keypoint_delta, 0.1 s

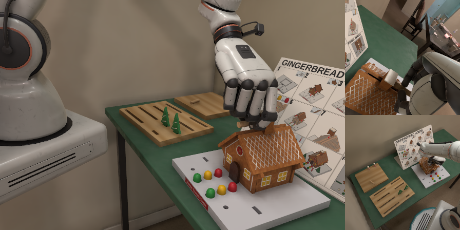R 173 242 548, -2 100 0, 36 0 -93, 0, tips 25 56 155, 26 86 156, 9 64 89, -14 61 79, -31 60 72. Base. Camera 1181, 1 37 93, 100 -3 0

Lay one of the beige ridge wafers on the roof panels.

R501507501498500503501500494t500503498i500497499m500500500r500500500l501500500
